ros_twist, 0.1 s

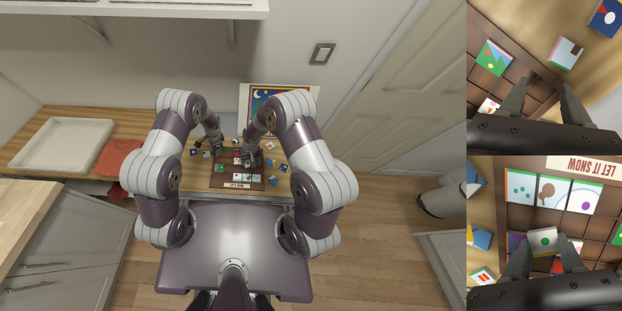R 397 -53 70, 0 -1 -100, -32 95 -1, 44. L 460 118 66, 1 0 -100, 87 50 0, 53. Base. Camera 10 4 774, 51 3 -86, 5 -100 0

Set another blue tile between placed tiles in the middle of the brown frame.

right_twist: {linear: {x: -0.073, y: 0.169, z: -0.034}, angular: {x: -0.01, y: 0.01, z: -1.00}}
right_gripper: {position: 0.036}
left_twist: {linear: {x: -0.012, y: 0.173, z: -0.033}, angular: {x: -0.04, y: 0.00, z: -0.85}}
left_gripper: {position: 0.053}
cmd_vel: {linear: {x: 0.000, y: 0.000}, angular: {z: 0.00}}
